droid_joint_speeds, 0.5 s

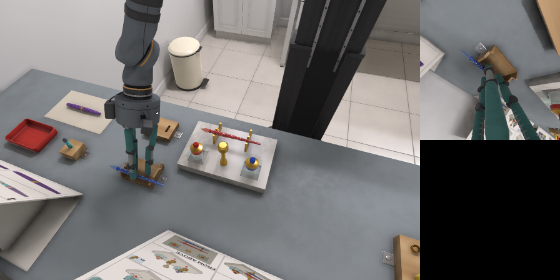R joints 50 -9 92 63 -90 -23 154, 620 -391 35, 50 1 -87, -87 -1 -50, 30. Torso joints 975. Camera 828 -68 571, -54 -27 -80, -37 93 -6

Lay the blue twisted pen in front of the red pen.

[-0.05, 0.05, 0.09, -0.15, -0.15, 0.00, 0.16, 0.90, 0.000]
